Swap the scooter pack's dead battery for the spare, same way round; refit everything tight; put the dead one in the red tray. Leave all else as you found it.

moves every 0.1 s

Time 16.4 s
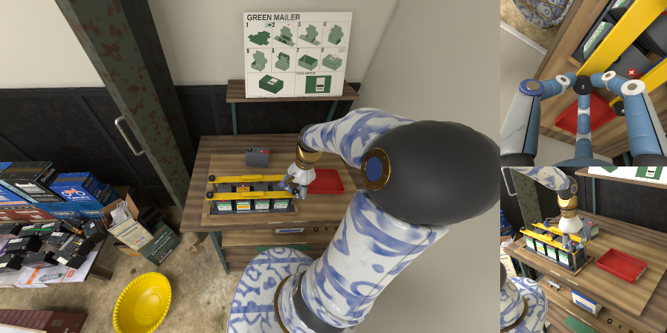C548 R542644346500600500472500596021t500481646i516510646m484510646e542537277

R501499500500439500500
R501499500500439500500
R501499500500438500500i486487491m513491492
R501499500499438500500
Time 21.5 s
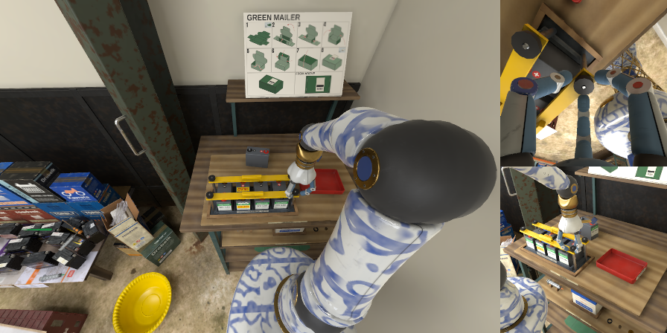C548 R542644346500600500524500403034t500475646i522512647m478513646e540537278

R500500499500498500500t500504500i495498500m504498500
R500499500500496500500t500504500
R500499500500492500500t500504500i496497500m504498500
R500500500500472500500t500504500i497498500m504498500
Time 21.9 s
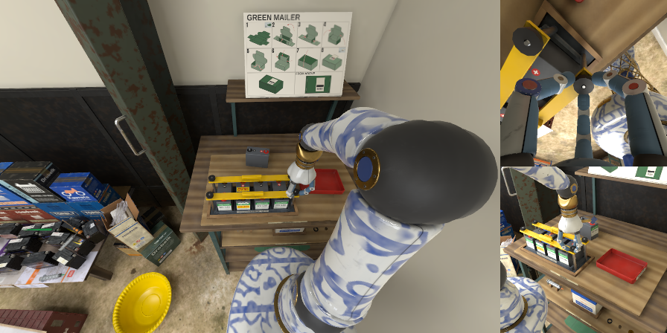C548 R542644346500600500531500405026t500479646i518510647m482511646e540537277

R500500500500452500500t500503499i495497498m505497498
R501500500500441500500t500507496i488493493m511494494
R501500500500439500500t500512494i483488489m517491490
R500499500500438501500
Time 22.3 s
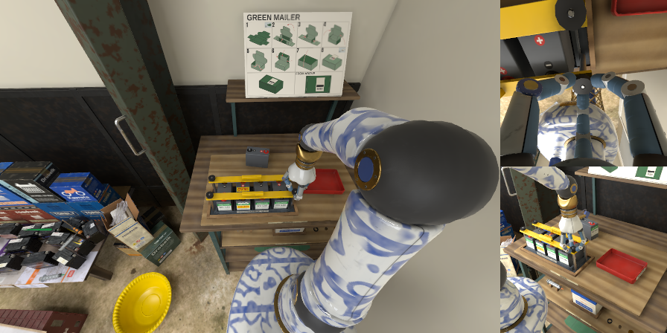C548 R542644346501600500588500453021t500481646i515510646m483509646e540537277

R499499500500438501500i486489492m516493492
R500499500500439501500
R500499500500438500500
R500499500500438500500i486488491
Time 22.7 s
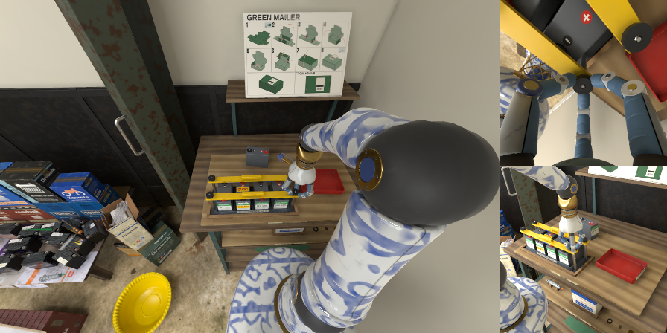C548 R542644346500600500592500539021t500481646i515510646m484509645e541537277

R499499500499438500500
R499499500499439500500
R500499500500439501500
R500499499500438501500
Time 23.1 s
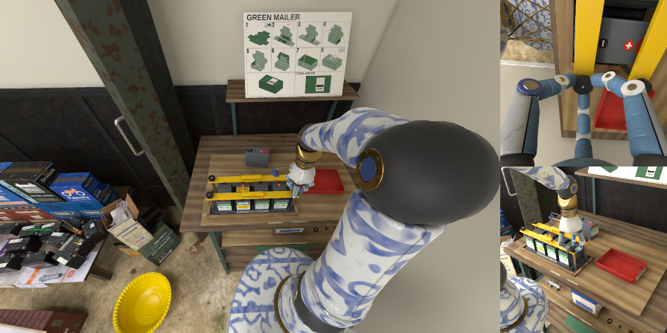C548 R542644346500600500527500596021t500481646i515510646m484509646e541537277

R500499499500438500500
R500499499499439500500
R500499499499438500500
R500499499500438500500
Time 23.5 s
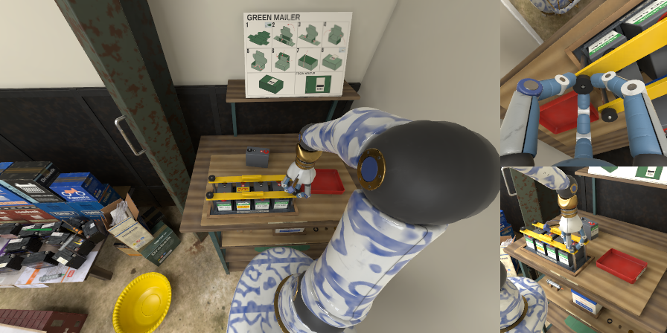C548 R542644346500600500442500582021t500481646i515510646m484509646e541537277

R501499499500438501500
R501499499500439500500i487487492m515492492
R501499500500439500500
R501499500500438500500
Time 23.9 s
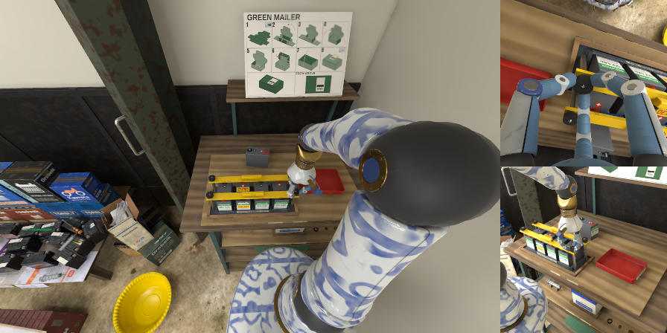C548 R542644346500600501400500506021t500481646i515510646m484509646e542537277

R501499500499438500500
R501499500500438500500
R501499500500439500500
R501499500500439500500
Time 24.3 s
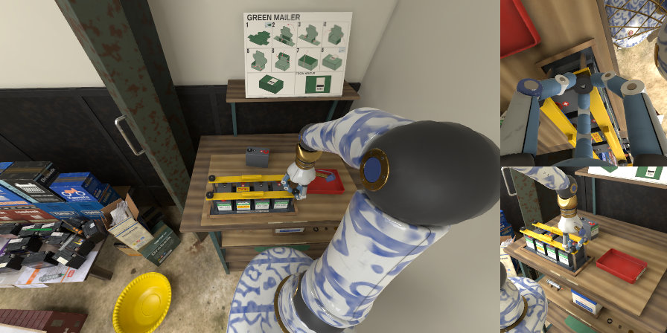C548 R542644346500600500432500426021t500481646i516509646m484509646e542537277

R501499500500442500500
R501499500500463500500
R501499501500486500500
hold
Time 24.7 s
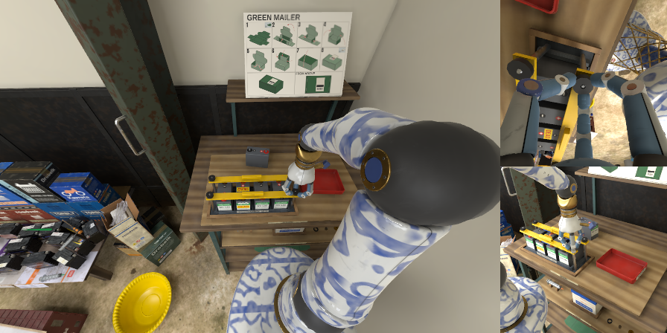C548 R542644346500600500481500402021t500481646i516509646m484509646e542537277

hold
Rt500509496i489490493m511493494
R501499501500506500500t500503499i496497498m504498498
R501499501500527500500t500499500i501500500m499500500
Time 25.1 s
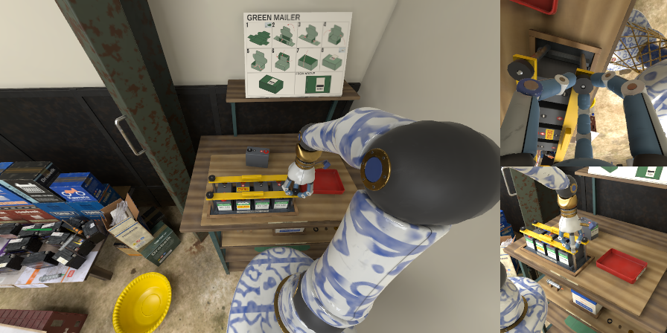C548 R542644346500600500475500403022t500480646i516510646m484510646e542537277

R501499501501549500500t500499500i501501500m499500500
R501500500501560500500t500498500i501501500m499500500
R500500500500563500500t500498500i501501500m499500500
R500500500500562500500t500497500i502502500m498501500
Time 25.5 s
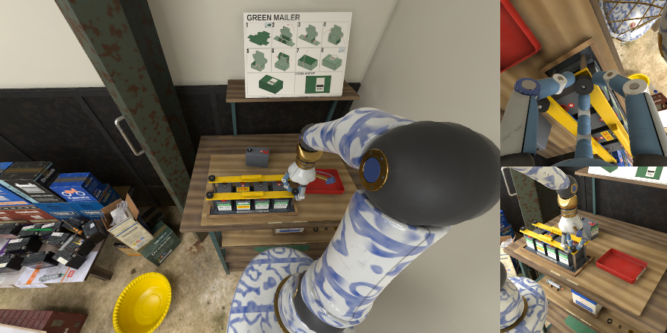C548 R542644346500600500411500455027t500478646i518511647m482511646e541537277

R500500500500562499500t500499500
R500500500500562499500
R500500500500562500500t500499500i502501500m498500500
R500500500500562500500t500498500i502501500m498501500
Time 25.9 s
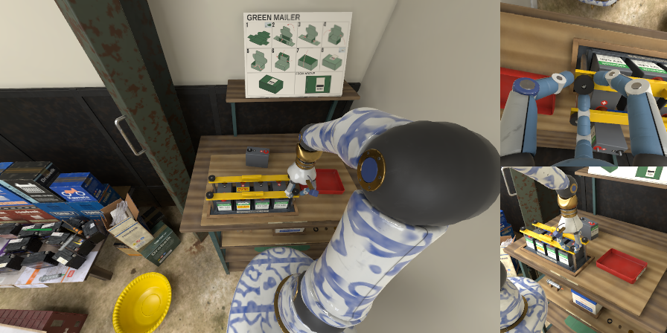C548 R542644346500600500409500542031t500476646i520513647m480512646e541537277

R500499500500562500500
R499499500500562500500i502500500
R500500500500562500500t500499501i501500500m499500500
R500500500500562499500
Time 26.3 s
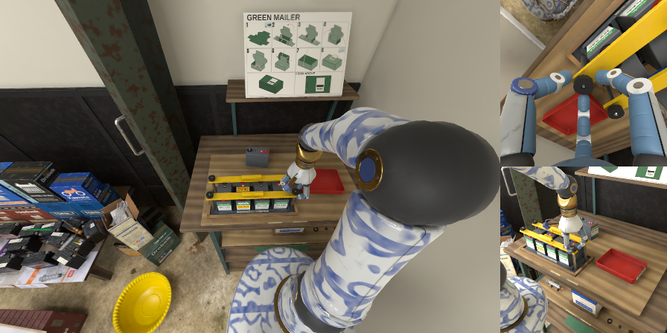C548 R542644346500600500477500597034t500475646i522513647m478513646e541537277

R500500500500562499500
R500500500500561500500
R501500500501562500500
R500500500501562500500
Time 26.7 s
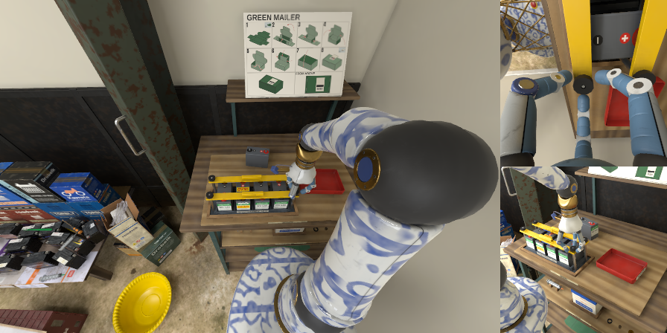C548 R542644346500600500561500579035t500474647i522513647m478513646e540537277

R500499500500562499500
R500499500500562500500
R500500500500562500500
R500500499500562499500
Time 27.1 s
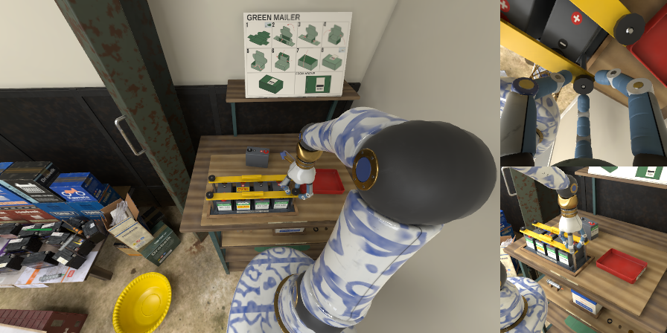C548 R542644346500600500599500513035t500474647i522513647m478513646e540537277

R500500500500562499500
R500500500500562499500
R500500500501562500500
R500500500501562500500
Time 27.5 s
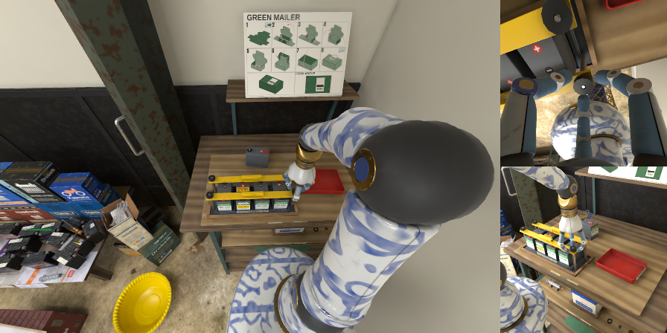C548 R542644346500600500564500423035t500474647i522513647m478513646e539537277

R500499500500558499500
R500500500500537499500
R500500500500514500500
hold
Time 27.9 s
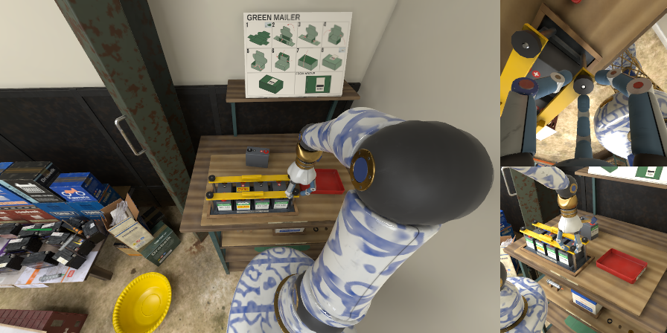C548 R542644346500600500524500403035t500474647i522513647m478513646e539537277

hold
R500500500500499500500t500503500i498498500m502499500
R500500500500498500500t500506500i496497500m504498500
R500500500500496500500i496497500
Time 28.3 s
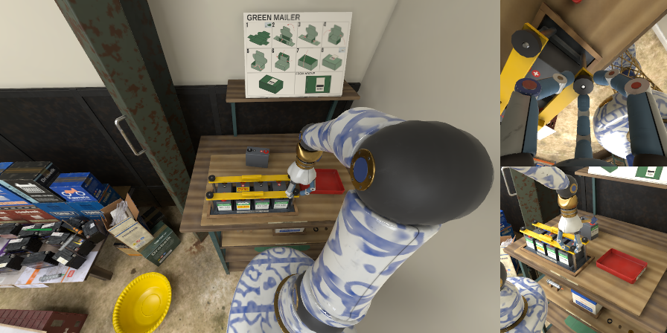C548 R542644346500600500525500403030t500477647i520511647m480512646e539537277

R500500500500491500500t500505500i495498500m504498500
R500500500500472500500t500501500i499500500m502499500
R500500500500452500500t500505498i495497498m505497498
R500499500500441500500t500508496i491494495m510495495
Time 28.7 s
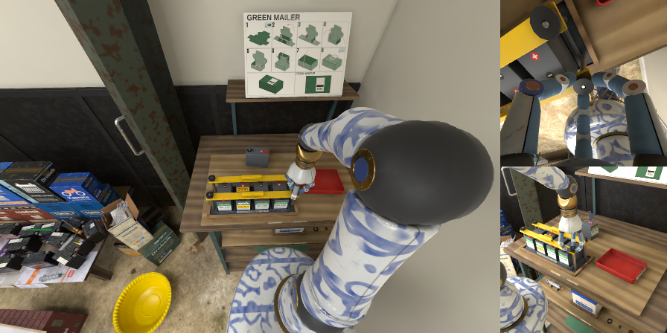C548 R542644346500600500568500427023t500481647i517511647m483510646e539537277

R500499500500439501500t500512494i486490492m514493493
R500499500499439501500t500513494i485489491m515492492
R500499500500439500500t500513494i485489491
R500499500500438500500
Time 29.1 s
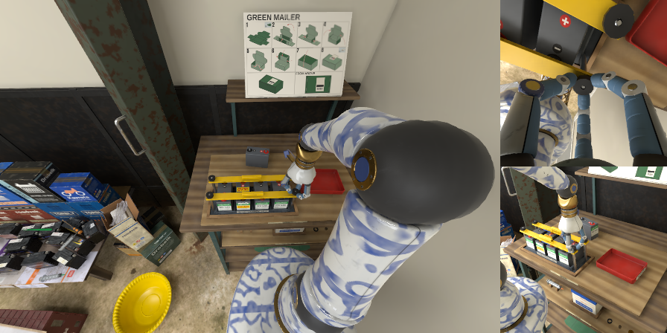C548 R542644346500600500600500507021t500482646i515510646m484510646e539537277

R500499500500438501500i486489491
R500499500499438501500i486488491
R500499500500438500500
R500499500500438500500
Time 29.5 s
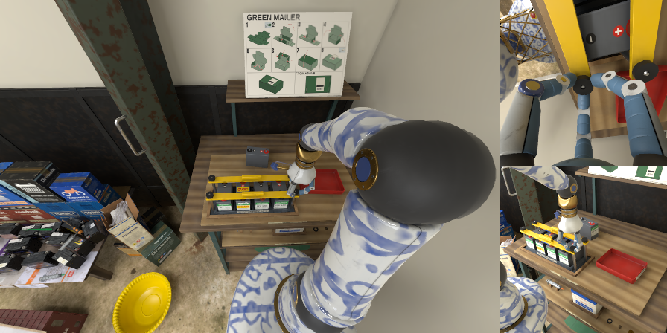C548 R542644346500600500566500575021t500481646i515510646m484510646e540537277

R500499500500439501500
R500499500499439501500
R500499500500438500500
R500499500500438500500
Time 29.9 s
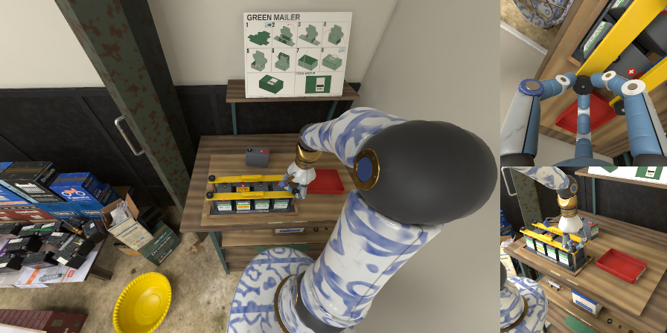C548 R542644346500600500483500599021t500481646i516510646m484510645e540537277

R501499500500438500500
R501499500499438501500
R501499500500438501500
R500499500500438500500
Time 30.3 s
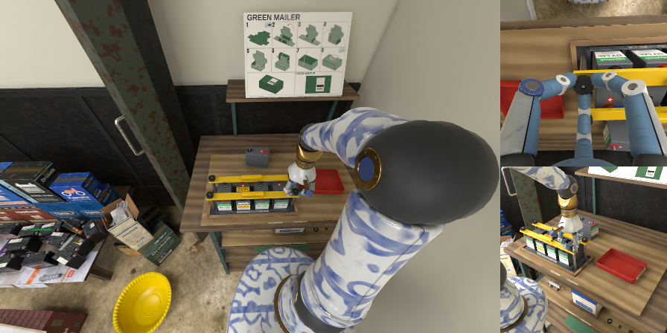C548 R542644346500600500408500538021t500481646i516510646m485510645e540537277

R500499500500438500500
R501499500500439500500i486488491m513491492
R501499500500439501500
R501499500500438500500
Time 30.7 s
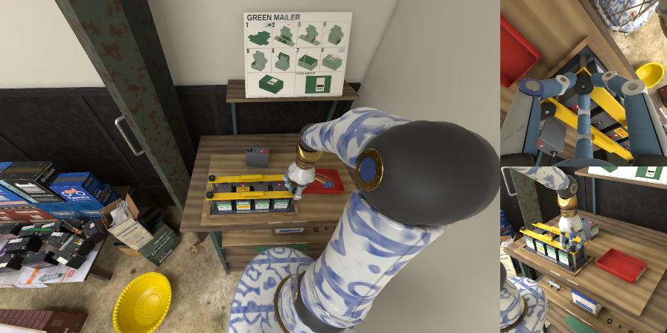C548 R542644346500600500412500453021t500482646i516510646m484510645e541537277

R501499500500438500500
R500499500500438500500
R500499500500443501500
R500499501500463500500i487487491
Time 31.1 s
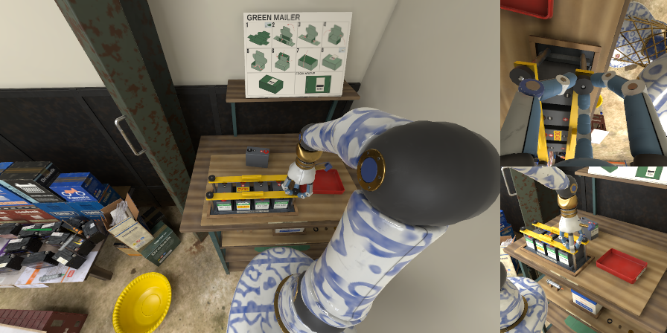C548 R542644346500600500469500405021t500481646i516510646m484510645e541537277

hold
R500499500500497500500
hold
hold
R501499501500501500500t500510495i491491494m507494496
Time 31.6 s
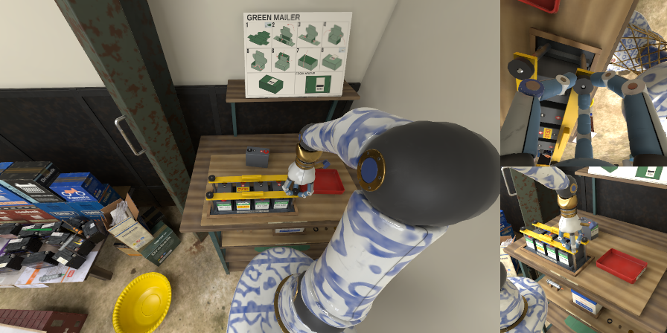C548 R542644346500600500482500402021t500481646i516509646m485510645e541537277

hold
Rt500505498i495495497m504496498
R500499500500502500500t500500501i499500500m501500500
R500499500500515500500t500499500i501500500m500500499
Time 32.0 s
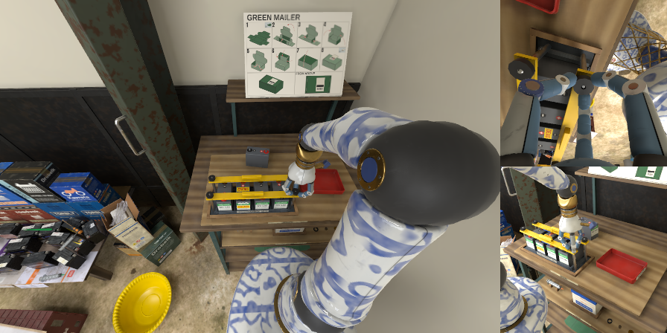C548 R542644346500600500481500402023t500481647i517510646m484511646e541537277

R500499500500536500500t500498500i501500500m499500500
R500499500500552500500t500498499i501501499m498500499
R500500500500558499500t500497500i502501500m498500500
R500500500500558499500t500497500i503502500m497501500
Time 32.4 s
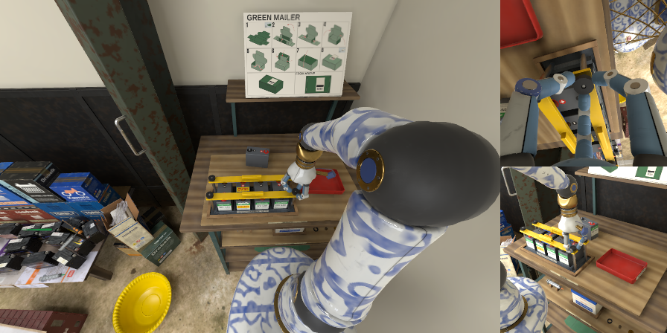C548 R542643346500600500425500434027t500478646i519510646m482512645e541537277

R500500500500558500500t500498500m499500500
R500500500500558500500t500498500m499500500
R500500500500558500500m498500501
R500500500500559499500i501501500m498501501
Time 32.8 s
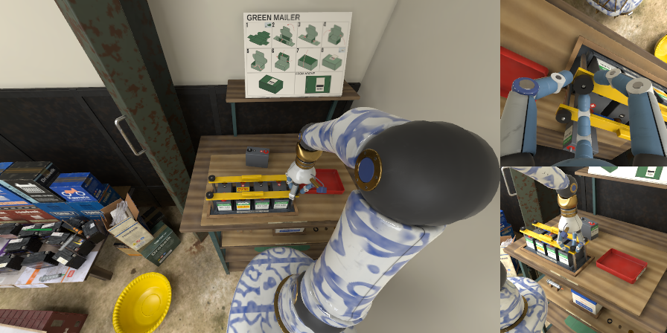C548 R542644346500600500401500511032t500475647i521512646m480512646e540537277

R500500500500559499500m498501501
R500500500500558500500
R500500500500558500500
R500499500500558500500m499500500
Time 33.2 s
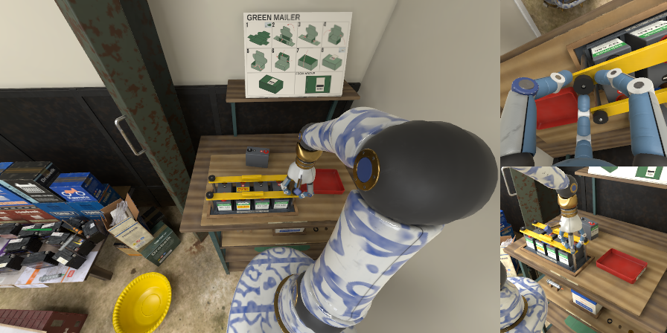C548 R542644346500600500434500575034t500475647i522513646m479513646e540537277

R500499500500559499500
R500500500500559499500
R501500500501558500500
R501500500501558500500
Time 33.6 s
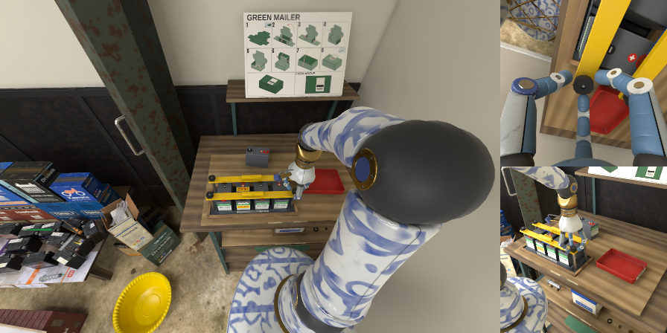C548 R542644346500600500524500597035t500475647i522513646m478513646e540537277

R500499500500558500500
R500500500500558499500
R500500500500558499500
R500500500500559500500
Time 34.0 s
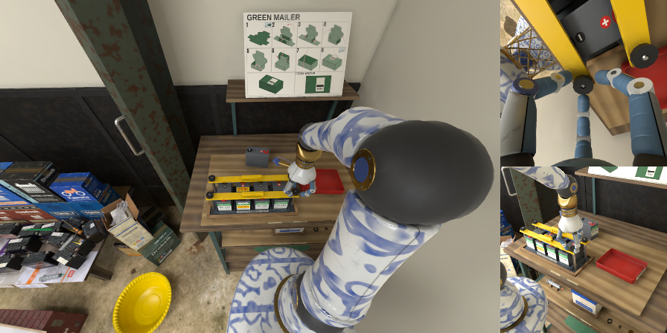C548 R542644346501600500588500547035t500475647i522513646m478513646e539537277

R500500500500559500500
R500500500500558499500
R500499500501558499500
R500499500501546499500
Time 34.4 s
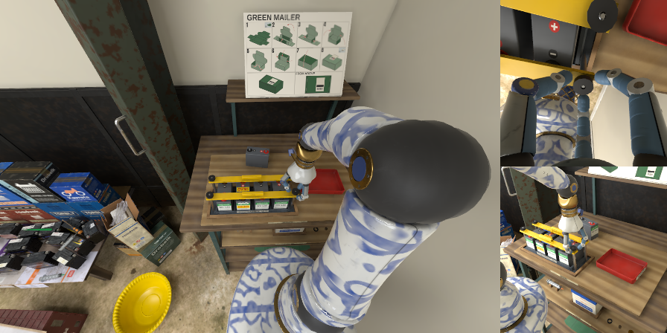C548 R542643346500600500594500465035t500475647i522513646m478513646e539537277

R500500500500523500500
hold
R500500500
hold
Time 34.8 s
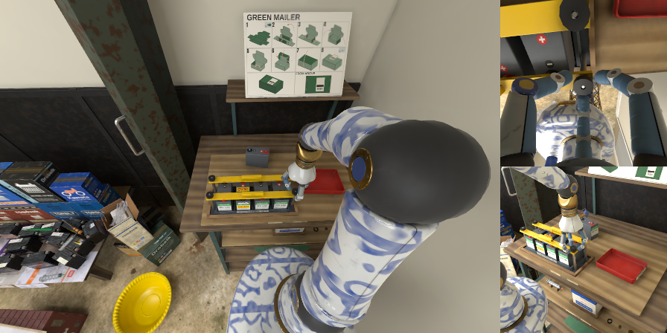C548 R542644346500600500585500447035t500475647i522513646m478513646e539537277

Rt500505500i497498500m504498500
R500500500500499500500
R500500500500497500500t500505500i497498500m504498500
R500500499500496500500t500504500i496498500m504498500
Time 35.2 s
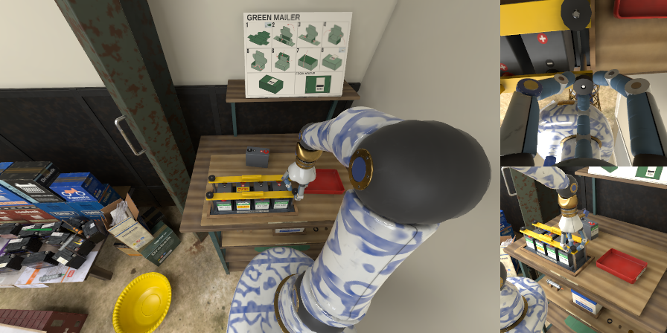C548 R542644346500600500585500448028t500479647i520511646m481511647e539537277

R500500500500484500500t500500499
R500500500500462500500t500503499i499500500m502499499
R501500500500447500500t500507497i494496497m508496496
R501499500500442501500t500512495i488492493m514493492
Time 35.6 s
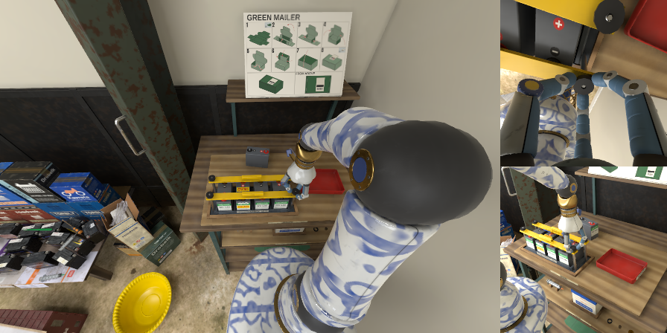C548 R542644346501600500600499493023t500481646i517511646m482509646e539537277

R500499500500441501500t500514494i484490491m518491491
R500499501500440500500m517492491
R500499501500440500500t500513494
R500499501500440500500i486490492
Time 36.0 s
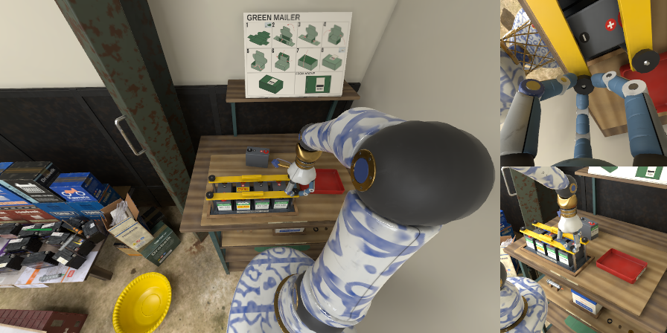C548 R542644346500600500570499571021t500482646i516510645m483508646e539537277

R500499501500441501500m517493491
R500499500499441501500
R500499500499440500500
R500499500500440500500
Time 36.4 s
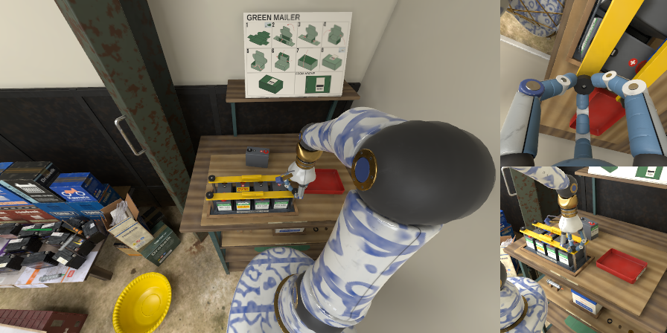C548 R542644346500600500492500600021t500482646i516510645m483508646e539537277

R500499500500441500500
R500499500500441501500
R500499500500440501500
R500499500500440500500
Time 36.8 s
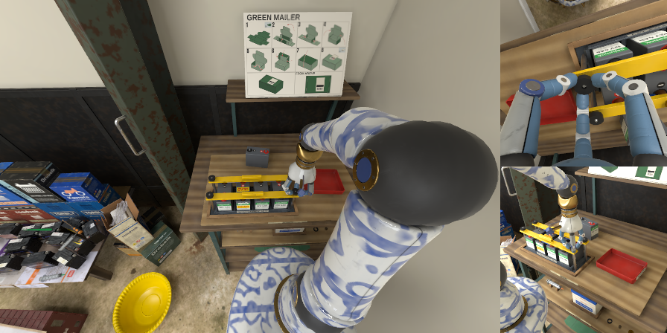C548 R542644346500600500419500559021t500482646i516510646m483508646e540537277

R500499500500440500500m517494492
R500498500500441500500
R500498500500441500500
R500498499500440500500
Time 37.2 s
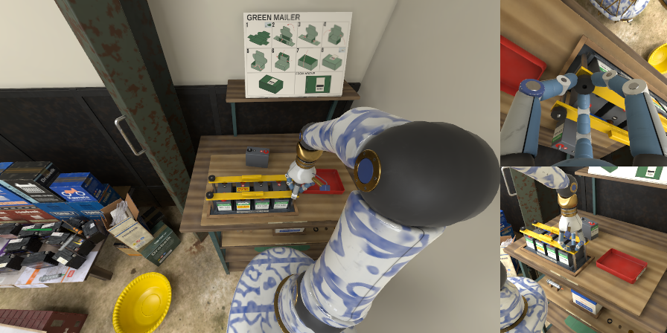C548 R542643346500600501403500477021t500482646i517510646m484509645e540537277

R500497499499453500500
R500495499499476500500i484491491m515493492
R500492499
R500488499
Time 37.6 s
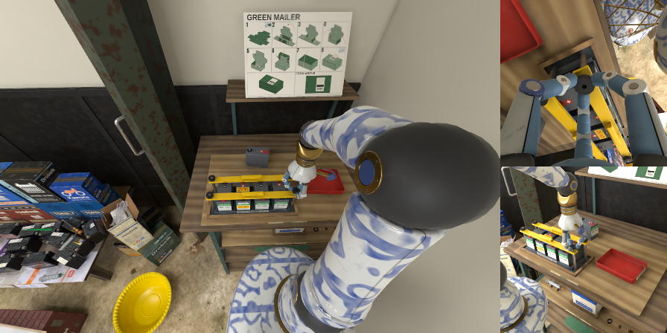C548 R542641346500600500421500438021t500482646i517510646m484509646e540537276

R500488500
R500492501t500509496i488495494m510496496
R500496500
hold
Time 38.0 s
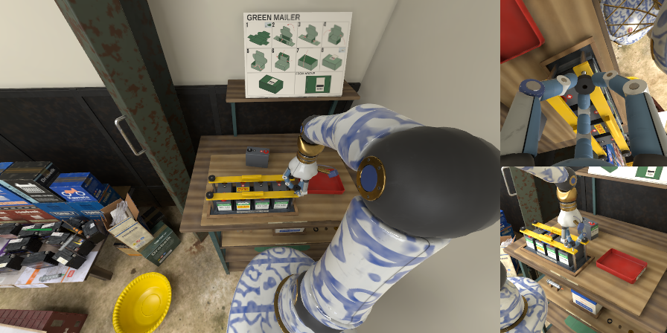C548 R542638346500600500421500439021t500483646i517510646m484510646e539537274

R500499500t500508496m510495495
hold
hold
R511496500500509500500
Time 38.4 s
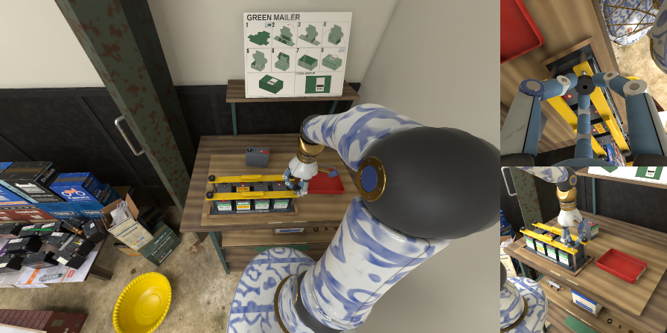C548 R543637346500600500420500439021t500483646i517511646m484510646e540537274

R523493501500520500500
R534498501501535500500
R539508501500549500500
R539518501500557500500t500509496i487493494m511494495
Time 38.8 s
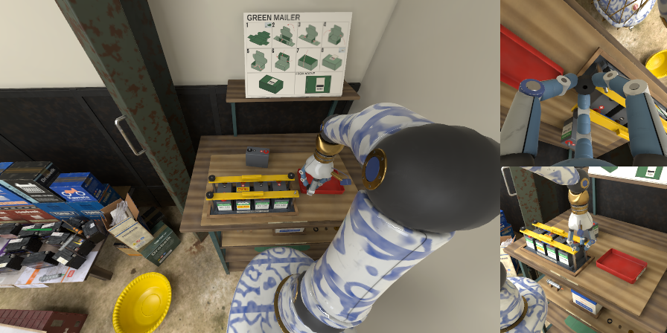C548 R557638347499600500400499492021t500483646i517511646m484510646e542537276

R536525502500557499500t500510495i486492492m513493493
R534529501500557499500t500511494i484491491m515492492
R533530501500558499500t500512494i483491491m516492492
R532529501500558499500
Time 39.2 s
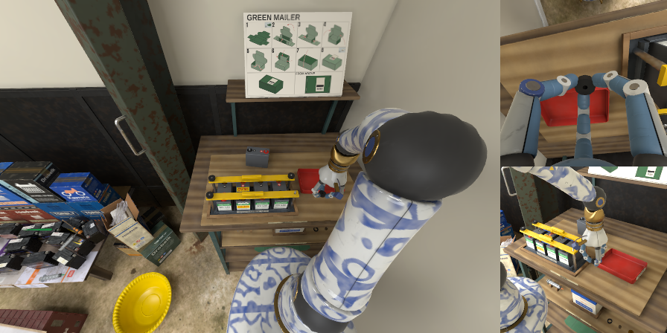C548 R571651348500600500428500569021t500483645i516511645m484509646e547540285

R532529502500558499500
R532530502500557499500
R531532501500555499500
R524533500500545499500
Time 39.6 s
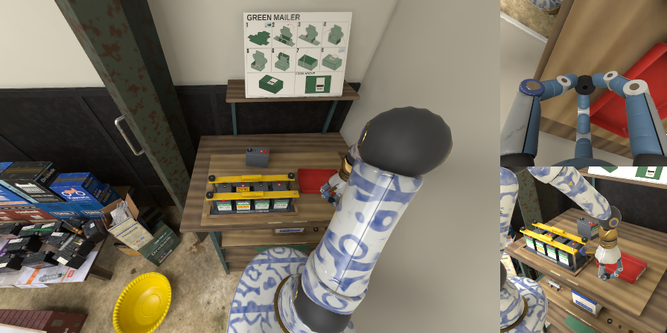C548 R585664348499600499500501600021t500483645i516511645m484509646e552545297

R515531500501532499500
R507522500501517499500
R502512500
R500505500500500500500t501509496i486492493m514494494
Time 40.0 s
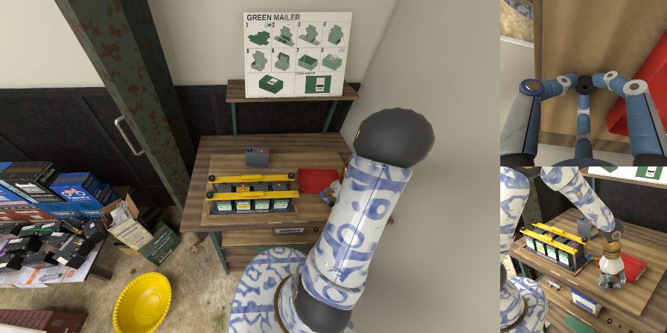C548 R588672348500600500522500598021t500483645i516511645m484509646e555549304

Rt501507497i488493494m511496495
Rt501507497
Rt501508497
Rt500506497i491495496m508497496
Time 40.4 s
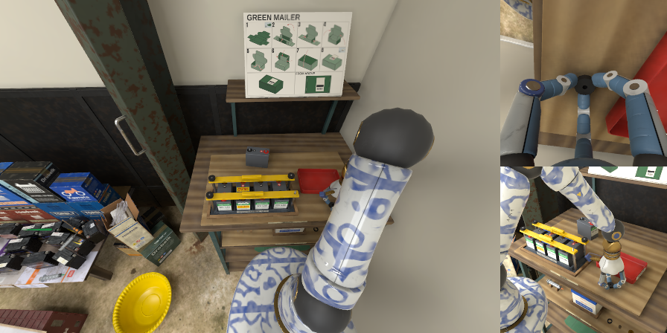C548 R588672349500600500521500598021t500483646i517511646m484510646e555550304

Rt500502499i497498499m503499499
Rt500499500i500501500m499500500
Rt500499500i501501500m499500500
Rt500498500i501501500m499501500
